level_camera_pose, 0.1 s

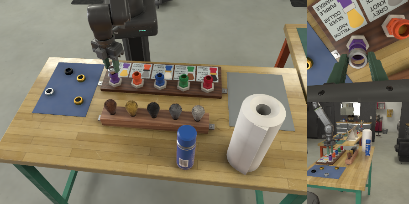R -204 694 757, 0 100 0, 85 0 -53, 35. Camera 1566, -5 77 64, 100 6 0
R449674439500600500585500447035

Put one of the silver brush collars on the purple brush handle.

R449676439500600500585500447027
